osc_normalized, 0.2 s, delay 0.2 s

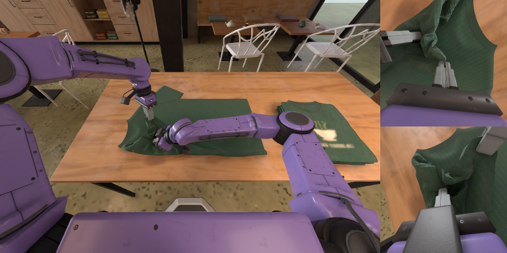R 406 154 26, 22 65 -73, 95 -31 1, 0. L 512 189 81, -19 0 -98, 66 74 -13, 2. Base. Head 0 54. Camera 123 0 541, 58 0 -81, 0 -100 0

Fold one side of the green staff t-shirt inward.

[-0.004, -0.042, 0.079, -0.012, 0.012, 0.000, 1.00, 0.010, -0.006, 0.001, 0.000, 0.000, 0.000, 0.97, 0.000, 0.000, 0.000, 0.000, 0.000]
